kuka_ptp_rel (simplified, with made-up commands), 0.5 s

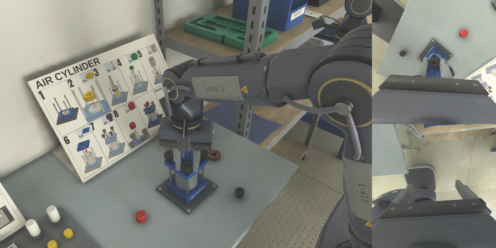R joints -33 -5 -20 111 -21 80 18, 329 -235 207, 0 0 -100, 0 -100 0, 110. L joints -25 24 -25 92 -11 67 129, 472 224 136, 0 0 -100, 83 56 0, 30. Torso joints 424. Base. Camera 141 588 650, 53 -58 -62, -74 -67 -1

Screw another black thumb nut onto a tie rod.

L: PTP_REL {A1 -2.10, A2 0.21, A3 -2.67, A4 0.25, A5 0.86, A6 -0.43, A7 12.81}
L: GRIP(0.0)
